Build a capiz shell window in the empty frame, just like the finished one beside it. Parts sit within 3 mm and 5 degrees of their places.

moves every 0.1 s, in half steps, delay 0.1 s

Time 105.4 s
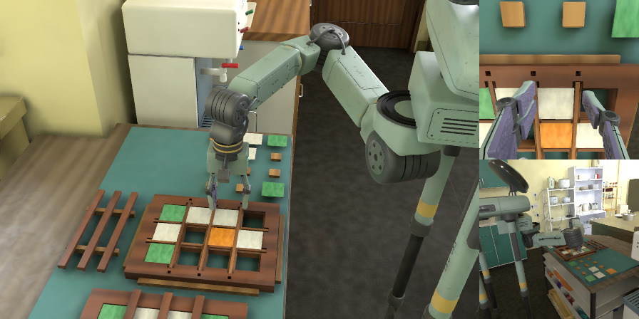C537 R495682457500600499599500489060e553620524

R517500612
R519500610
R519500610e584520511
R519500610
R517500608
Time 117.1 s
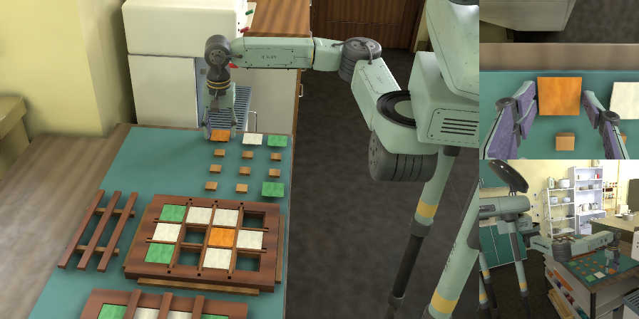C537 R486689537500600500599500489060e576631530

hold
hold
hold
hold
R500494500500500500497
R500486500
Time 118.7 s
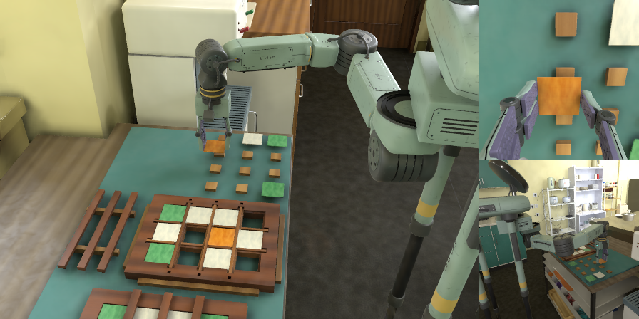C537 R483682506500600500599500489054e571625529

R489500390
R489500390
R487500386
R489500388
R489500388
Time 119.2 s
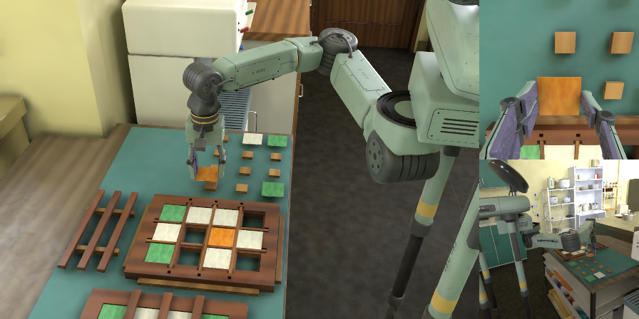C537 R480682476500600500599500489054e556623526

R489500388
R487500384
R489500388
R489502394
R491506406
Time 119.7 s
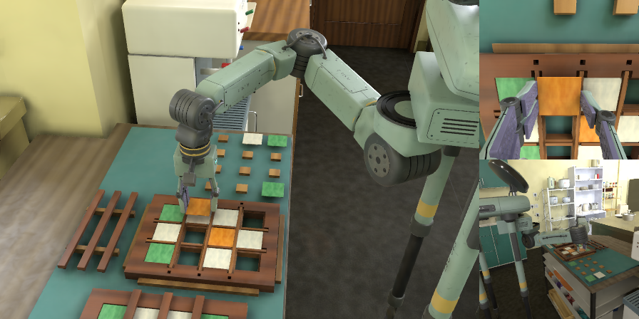C537 R478682449501600500599500489054e539621518

R493508426
R494508450
R496506476
R500506492
hold
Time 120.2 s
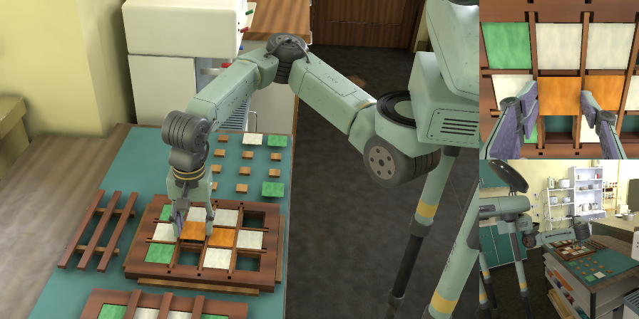C537 R476684435501600500599499489054e526620510

R500502500
hold
hold
R500504500
R500506500500500502500
R500506500
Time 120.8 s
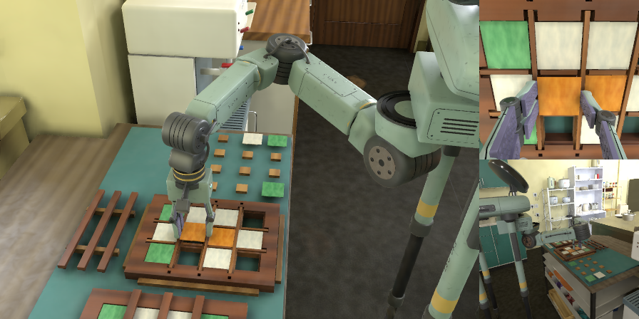C537 R476685435500600500599500489054e526621510

R500504500
hold
R500502500
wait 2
R500500500500500500506
hold
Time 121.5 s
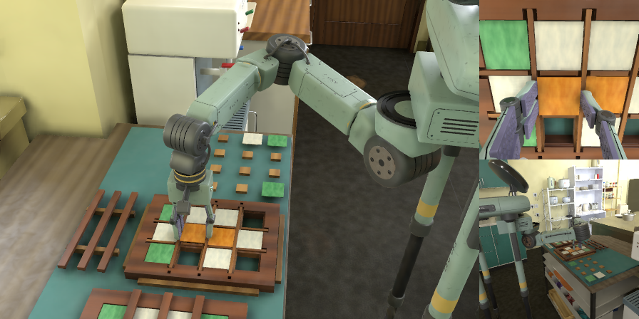C537 R476686435500600500599500489054e526621510

hold
hold
hold
hold
R500496500
R500492502
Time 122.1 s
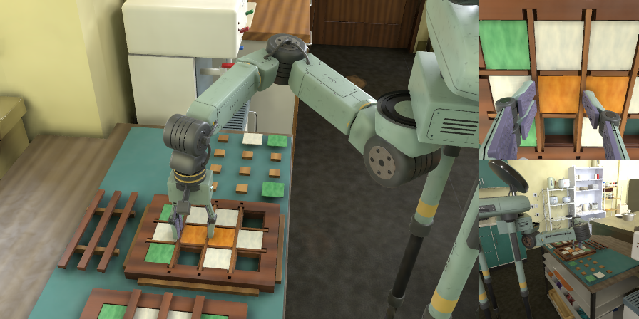C537 R476686435500600500599500489060e526621510

R502486510
R508484522
R516486544
R523490566
R529494586
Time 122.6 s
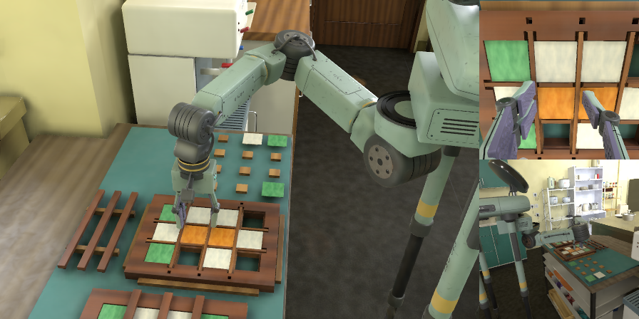C537 R479682444499600500599501489060e535620516

R533498596e588514549
R535500604
R535500602
R535500600
R535500604
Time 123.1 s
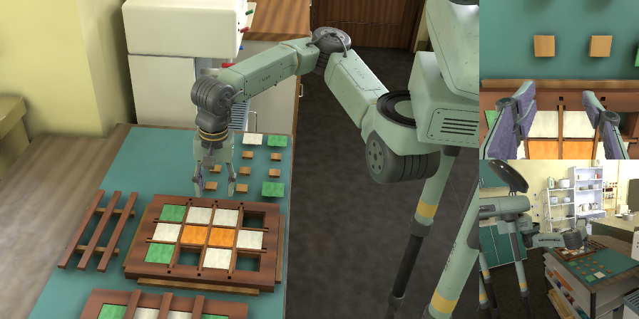C537 R487682468499600499599501489060e555623525

R535500604
R535500602
R535500600
R535500602
R535500602
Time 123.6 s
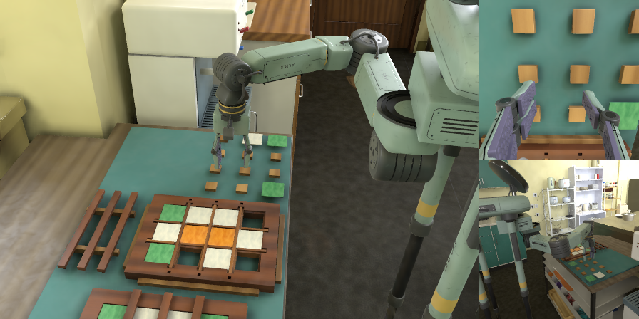C537 R497682495499600499599501489060e579626530

R535500602
R533502602
R533502600
R531506592502498498500
R527510580
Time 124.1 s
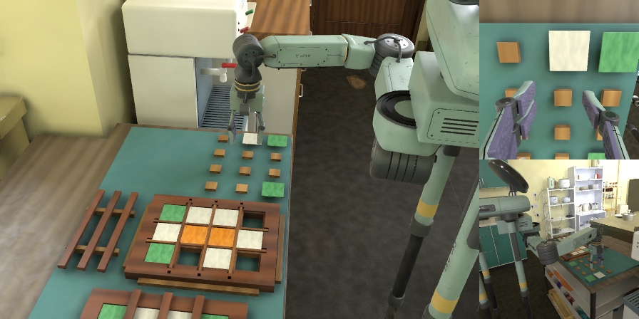C537 R506682522499600499599501489060e595628529

R518512554
R512512532
R504510512
R500508502
hold
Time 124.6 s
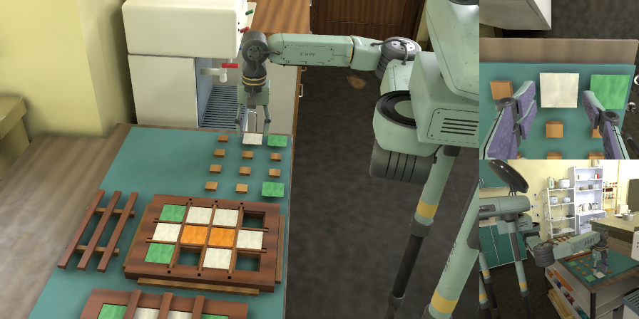C537 R510685533500600500599500490060e600630528

hold
hold
R500506500500502500500
R502512502
R502518502500502500500
R500516500
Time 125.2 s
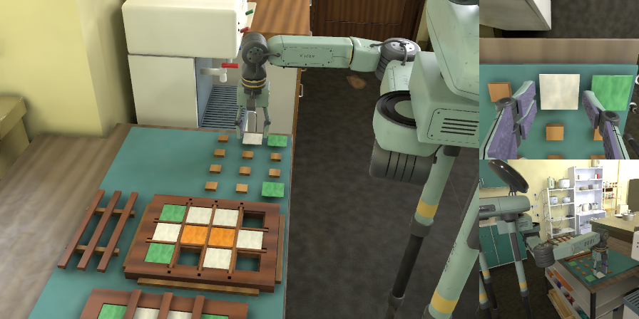C537 R510686533500600500599500489060e600631528

R498512498
R498508500
R500504500
hold
R500500500500500500492
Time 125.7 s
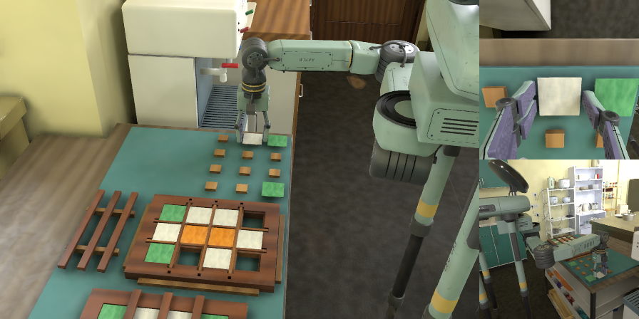C537 R510689533500600500599500488060e600632528

hold
hold
hold
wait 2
R500494500500500500497
R500488500
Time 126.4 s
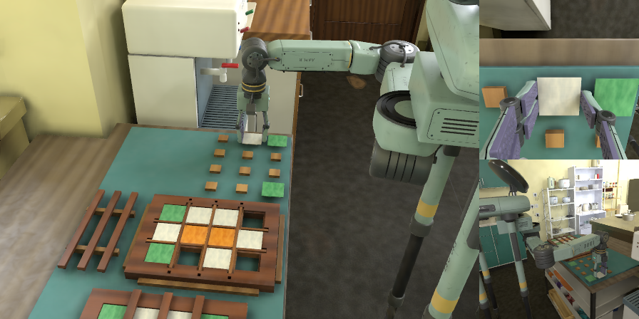C537 R510689533500600500599500488054e600632528

R500478500
R500474496
R496474486e498492500
R492478474e490498502
R482484450e484496504
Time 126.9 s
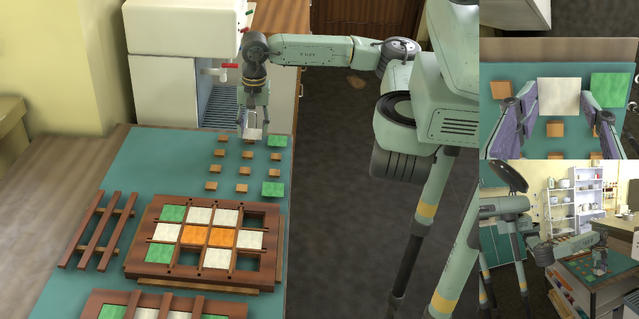C537 R509684531500600500599500489054e599630528

R477492426e474490504
R473500408
R469502398
R467500400
R467498398
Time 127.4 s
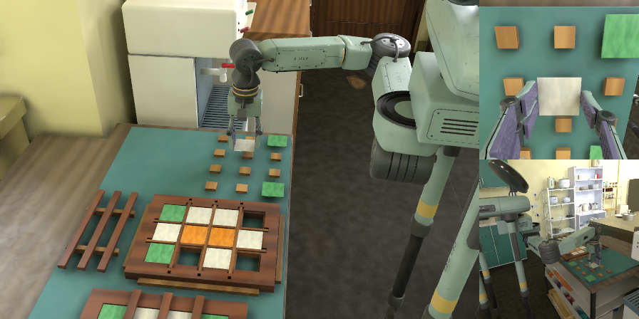C537 R503682512500600501599500489054e591628529

R467500396
R469500400
R469500398
R469500398
R467500396
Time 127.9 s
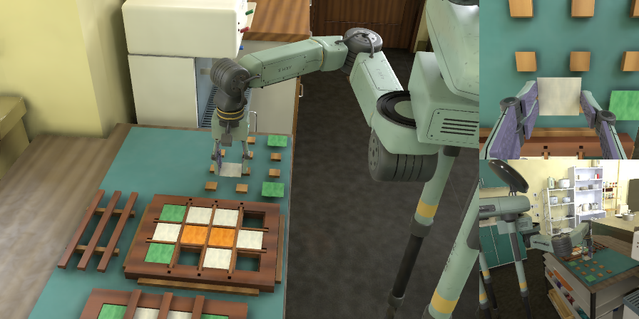C537 R495682485500600501599500488054e573624529

R467500398
R467500396
R469500398
R469500398
R467500398
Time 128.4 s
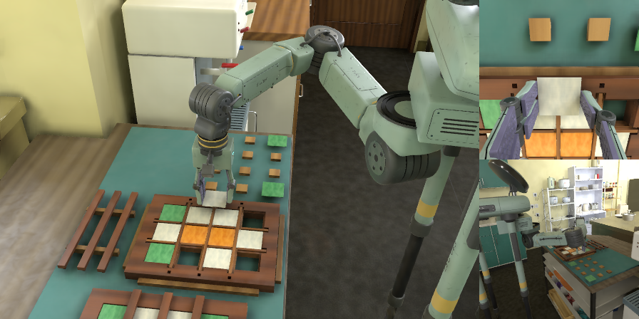C537 R485682454500600501599500488054e542620520

R467500396
R469500398e411500439
R471502404
R473506416
R479508436
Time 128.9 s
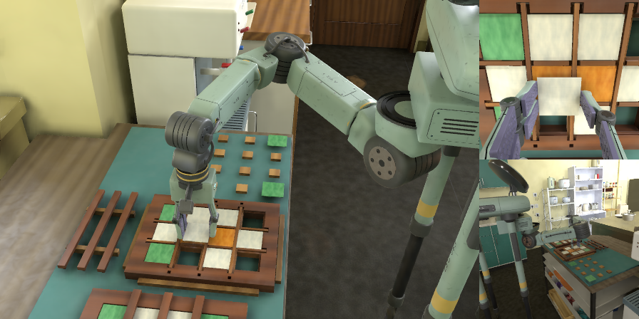C537 R478682430501600501599499488054e523619507

R486508458
R494508482
R498506494
hold
hold
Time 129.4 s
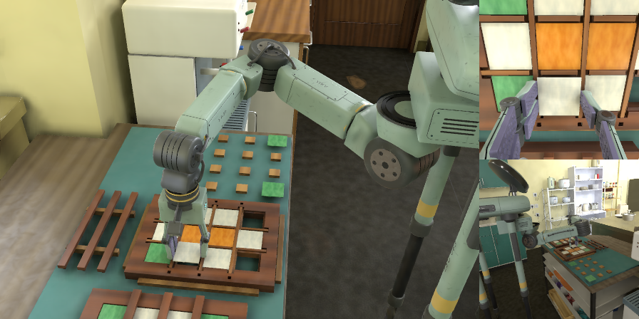C537 R474685420500600500599500488054e515620500

hold
R500504500
R500506500
R500506500
R502504500
hold
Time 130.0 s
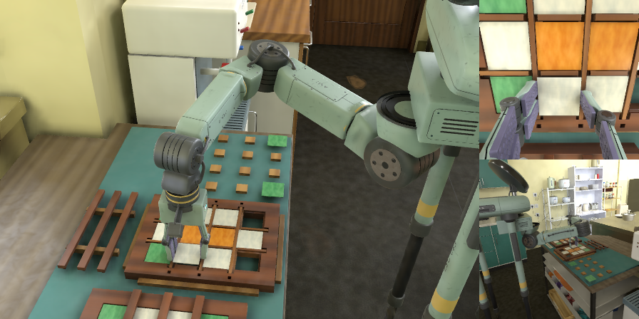C537 R474685420500600500599500488054e516621500

R500502500
hold
hold
R500500500500500500506
hold
hold
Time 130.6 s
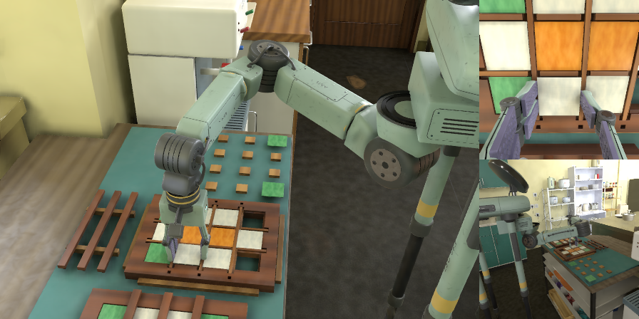C537 R475686420500600500599500488055e516621500

hold
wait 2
R500496500
R500490502
R504486512
R512484524
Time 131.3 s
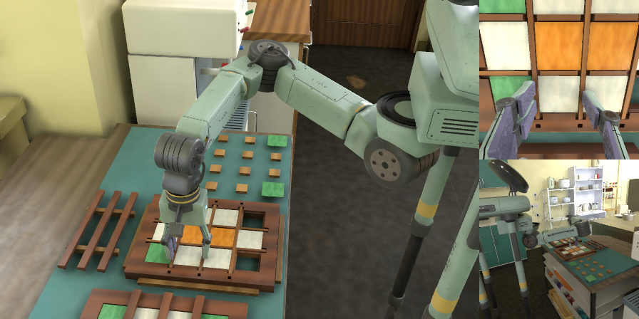C537 R475684420500600500599500488060e516620501

R524486548
R535490572
R543496590
R547498598
R549500600
